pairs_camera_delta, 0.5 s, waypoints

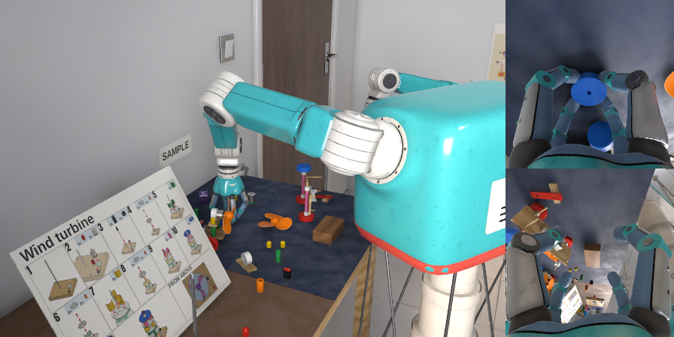R 309 -42 1497, -25 95 19, 28 26 -92, 75, tips 0 -44 123, 44 0 123, 0 44 123, -44 0 123. L -66 134 1492, 0 92 38, 96 -11 26, 36, tips 0 24 123, 25 0 123, 0 -26 123, -24 0 123. Base. Camera 689, -1 -93 -37

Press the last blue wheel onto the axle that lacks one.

R: position x=-10 y=-11 z=-4 rotation rx=-12.9 ry=+1.5 rz=+17.0 grip=+1 thumb thumb_x=+0 thumb_y=+1 thumb_z=+0 index index_x=+0 index_y=+0 index_z=+0 middle middle_x=+0 middle_y=+0 middle_z=+0 ring ring_x=+0 ring_y=+0 ring_z=+0 | L: position x=+34 y=-48 z=-15 rotation rx=+5.3 ry=+2.3 rz=-10.0 grip=-14 thumb thumb_x=+0 thumb_y=-13 thumb_z=-5 index index_x=-19 index_y=+0 index_z=-8 middle middle_x=+0 middle_y=+19 middle_z=-8 ring ring_x=+19 ring_y=+0 ring_z=-8 | base forward=+0 left=+0 turn_left=+0.0
